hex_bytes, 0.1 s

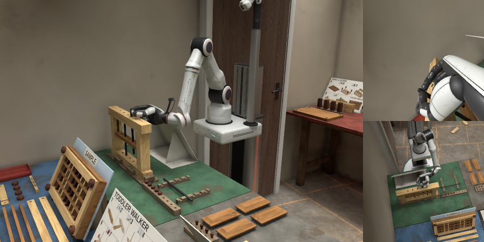R -284 482 1785, -97 -3 -26, -26 -1 97, 0, tips 24 53 155, 26 79 156, 9 64 90, -14 61 81, -31 59 73. Base. Camera 1595, 0 29 96, 100 0 0

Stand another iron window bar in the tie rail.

800800800800800800FFF800800800800800800800800800800800800800800800800800800
